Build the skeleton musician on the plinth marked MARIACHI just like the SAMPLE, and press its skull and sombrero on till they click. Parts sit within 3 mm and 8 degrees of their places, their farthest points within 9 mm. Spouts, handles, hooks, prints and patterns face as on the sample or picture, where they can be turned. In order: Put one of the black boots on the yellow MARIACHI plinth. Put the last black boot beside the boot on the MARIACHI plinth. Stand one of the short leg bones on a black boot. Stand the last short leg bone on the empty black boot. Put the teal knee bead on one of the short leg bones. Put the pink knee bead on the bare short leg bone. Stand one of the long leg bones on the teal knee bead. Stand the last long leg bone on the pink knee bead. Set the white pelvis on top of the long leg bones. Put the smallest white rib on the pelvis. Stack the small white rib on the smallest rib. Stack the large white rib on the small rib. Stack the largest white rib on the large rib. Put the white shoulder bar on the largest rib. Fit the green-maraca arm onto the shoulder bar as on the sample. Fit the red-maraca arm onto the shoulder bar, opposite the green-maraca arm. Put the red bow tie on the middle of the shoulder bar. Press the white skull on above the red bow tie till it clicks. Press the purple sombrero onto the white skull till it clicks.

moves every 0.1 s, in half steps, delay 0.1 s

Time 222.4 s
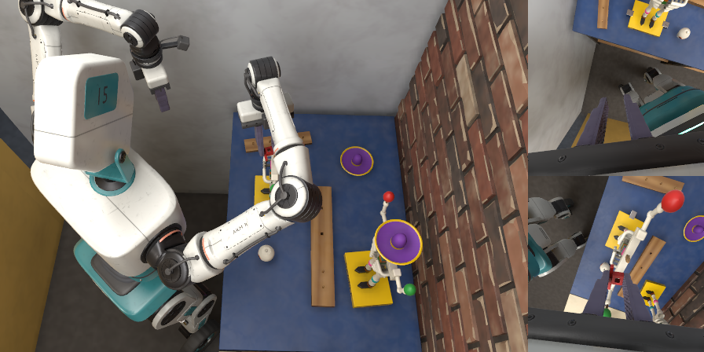C564 R509776406504598480598500518025e520717346 L438758431500600500539500408030e373708464

R517526519500530500500
R511526511500524498500
R506522506502516498500
R502516504502508500500
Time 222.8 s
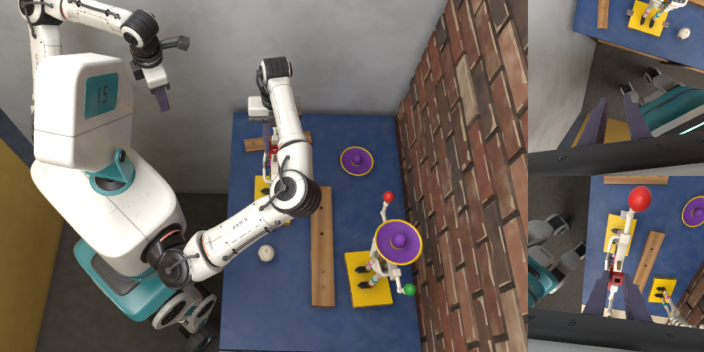C564 R511781409501598479600499500025e520718349 L438758431500600499539500408030e373708465

R500508500500504502500
hold
hold
R500504500
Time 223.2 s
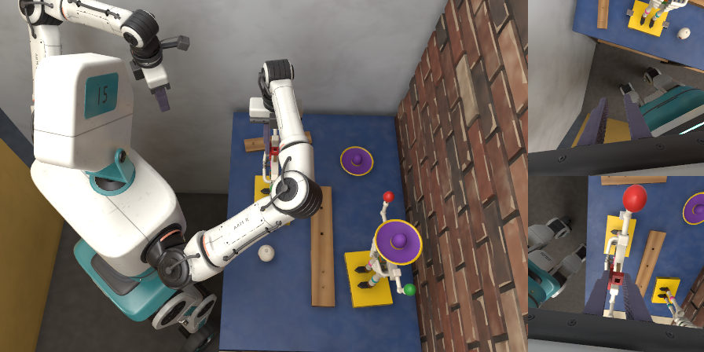C564 R511782409500598479600500498025e521719349 L438758431500600499539500408030e373708465

R502510500498500500500
R502514500
R502516502
R500516500
